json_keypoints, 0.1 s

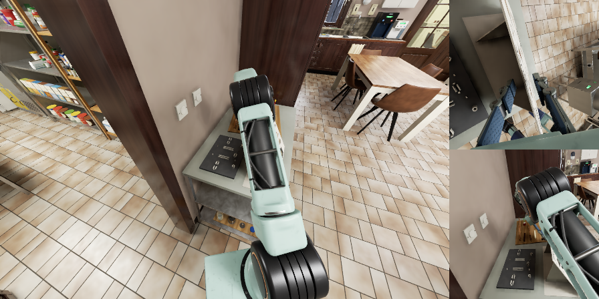R 598 -188 260, -25 -44 -87, -44 -75 50, 40. Base. Camera 1 122 743, 71 -11 -70, -16 -99 0
{"arm": {"points": [627.8, -136.1, 363.7, 611.3, -166.0, 244.9, 585.2, -210.6, 274.7]}, "base": [0.0, 0.0, 0.000]}

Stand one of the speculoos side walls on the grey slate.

{"arm": {"points": [626.6, -136.9, 361.8, 610.2, -166.8, 242.9, 584.1, -211.4, 272.7]}}
